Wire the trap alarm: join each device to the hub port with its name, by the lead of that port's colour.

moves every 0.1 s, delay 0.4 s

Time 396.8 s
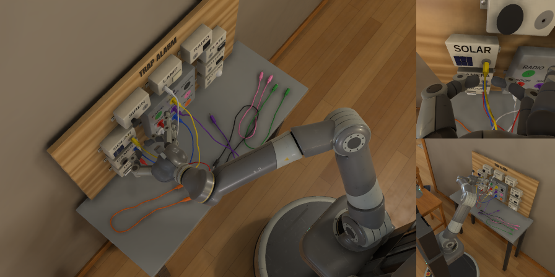C567 R459809372428540557563500578022t500476658i530625657m500521660r470623659e598755364

hold
Rt500505500m500495500r500502498
hold
R500500500500500499500m500495500
Rt500503500m500495500
Rt500503500m500495500
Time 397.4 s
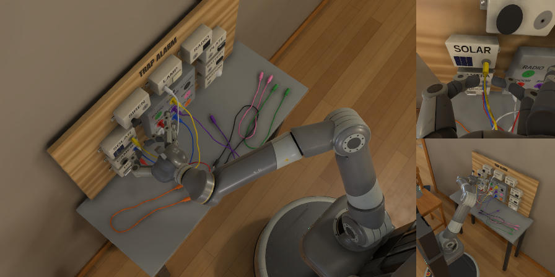C567 R458809372428539558563500578021t500477658i530625657m500521660r470623659e598755364

Rt500503500m500495500
Rt500504500m500495500
Rt500504500m500495500
R498500502t500504500m500495500
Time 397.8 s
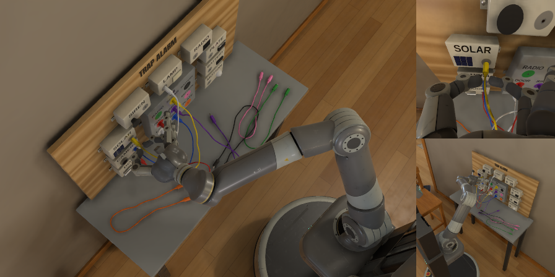C567 R458809372429540558563499578010t500482658i530625657m500515660r470622660e598756364

R496499503t500504500m500495500
R495498505t500505500m500499500
R494497507t500505497i500498502m500490494r500501499
R492498508t500509494i500494505m500481488r500498502
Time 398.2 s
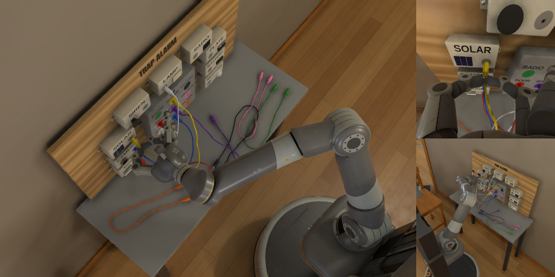C567 R458809372429540558563499578001t500485658i530625657m500510661r470622660e598756364

R491500508t500513491i500492506m500474482r500494505
R492500508i500493506m500474483r500492506
R490499509i500492506r500491506
R490499510i500492506r500493505
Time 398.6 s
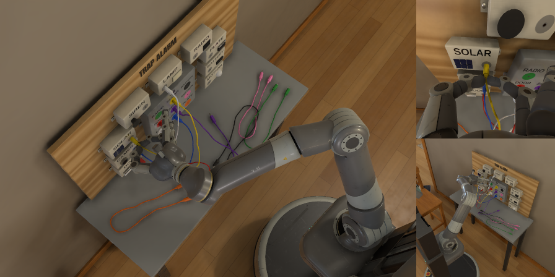C567 R457808373429540558563500578001t500487658i530624658m500511661r470621660e597756364

R490499510i500492506r500492505
R492499509i500492505r500492505
R494499507
R496499505500500500500i500497502r500494503
